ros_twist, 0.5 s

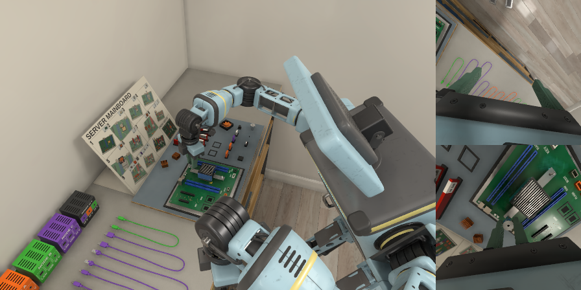R 532 -342 85, 0 1 -100, -44 90 1, 21. L 525 199 300, 0 0 -100, 0 100 0, 110. Base. Camera 585 462 947, -14 -71 -69, -98 18 0

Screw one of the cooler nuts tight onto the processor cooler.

right_twist: {linear: {x: 0.000, y: 0.000, z: -0.024}, angular: {x: 0.00, y: 0.00, z: 0.00}}
right_gripper: {position: 0.011}
left_twist: {linear: {x: 0.000, y: 0.000, z: 0.000}, angular: {x: 0.00, y: 0.00, z: 0.00}}
left_gripper: {position: 0.110}
cmd_vel: {linear: {x: 0.000, y: 0.000}, angular: {z: 0.000}}
